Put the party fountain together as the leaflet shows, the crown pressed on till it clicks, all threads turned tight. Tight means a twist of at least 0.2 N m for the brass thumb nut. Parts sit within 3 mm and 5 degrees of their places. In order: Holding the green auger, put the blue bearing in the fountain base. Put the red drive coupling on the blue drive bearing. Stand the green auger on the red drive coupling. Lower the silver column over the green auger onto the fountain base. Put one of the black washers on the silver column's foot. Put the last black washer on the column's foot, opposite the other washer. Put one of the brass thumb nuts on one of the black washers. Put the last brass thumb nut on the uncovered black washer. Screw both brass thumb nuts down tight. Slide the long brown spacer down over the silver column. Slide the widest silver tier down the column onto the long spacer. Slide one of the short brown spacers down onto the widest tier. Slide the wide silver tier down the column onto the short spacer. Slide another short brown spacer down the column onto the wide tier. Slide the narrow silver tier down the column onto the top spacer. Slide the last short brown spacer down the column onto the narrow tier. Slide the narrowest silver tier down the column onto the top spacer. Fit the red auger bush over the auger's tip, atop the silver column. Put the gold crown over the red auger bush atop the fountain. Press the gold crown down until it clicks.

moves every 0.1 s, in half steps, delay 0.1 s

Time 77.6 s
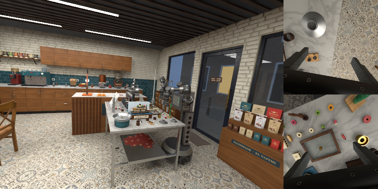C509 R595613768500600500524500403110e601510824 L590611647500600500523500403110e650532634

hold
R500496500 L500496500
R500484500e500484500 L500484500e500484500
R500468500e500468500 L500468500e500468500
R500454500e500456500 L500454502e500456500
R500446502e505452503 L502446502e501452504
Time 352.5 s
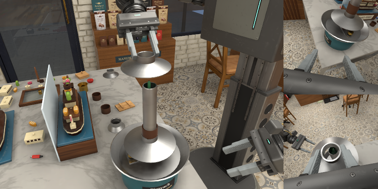C531 R501549375520558421403500476049e481502493 L552612346420558516520500598066e657539311

R503516481
R499524496
R499532502
R500534502
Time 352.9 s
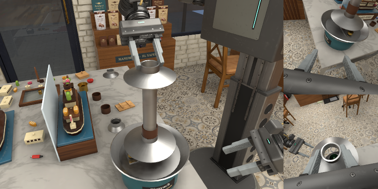C531 R502552369519557420403500477049e483504487 L552612346420558516520500598066e657539311

R500530502
R500526502
R500514502
R500506502 L500500502
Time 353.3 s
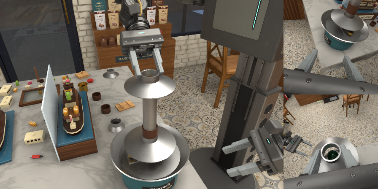C531 R502559369519557420403500477049e482509486 L552612346420558516520500598066e657539311

hold
hold
hold
R500506500
R498514499
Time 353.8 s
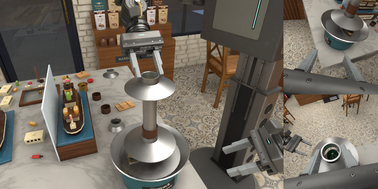C531 R502560369519557420403500477049e482509486 L552612346420558516520500598066e657539311

R498524499
R500530500
R500546502
R500566502
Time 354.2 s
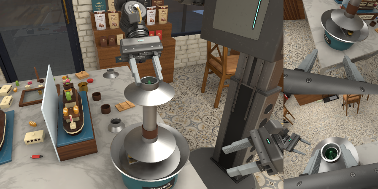C531 R502564369519557420403500477049e482512486 L552612346420558516520500598066e657539311

R500584500
R500592500e499558494
R498592500e502558491 Le500496498
R500584502e502556493
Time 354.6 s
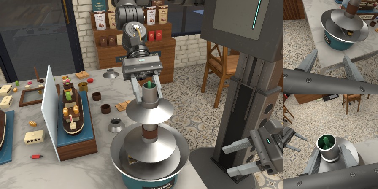C531 R502580369519557420403500476049e481523484 L552612346420558516520500598066e657539311

R500564502e503546495
R500546502e503534495
R500526500e503518495
R500518500
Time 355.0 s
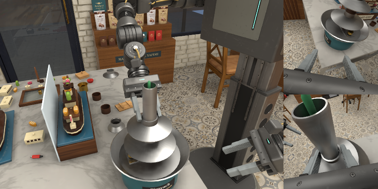C531 R502594369519557420403500477049e482532483 L552612346420558516520500598066e657539311

R500508500
R500504502
hold
hold
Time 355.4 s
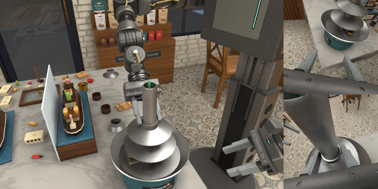C531 R502597369519557420403500477049e482534483 L552612346420558516520500598066e657538311

hold
R500498502500500500519
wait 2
R500500500
hold
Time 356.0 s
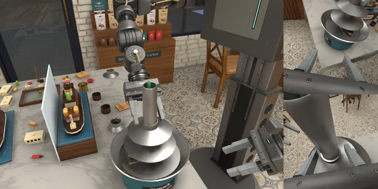C531 R502596369519557420403500477068e482534483 L552612346420558516520500598066e657538311

hold
R500500502
R497492513
R493484529
R489478546
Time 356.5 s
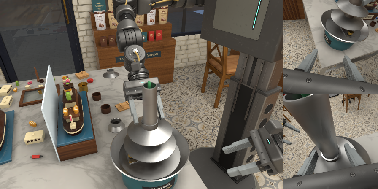C531 R502596371519557420403500477068e482534484 L552612346420558516520500598066e657538311

R484478560500500500497
R474490570500502500500
R466510578
R457534587500504500500
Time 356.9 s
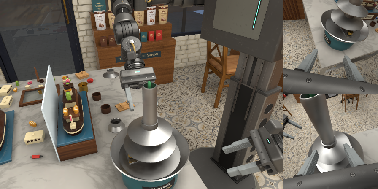C531 R498593383518558420403500478065e478531495 L552612346420558516520500598066e657538311

R451546592500504500500e490520587
R448550597500506500500e495520588
R448550597500506500500e500522591
R448552599500506498500e505528587
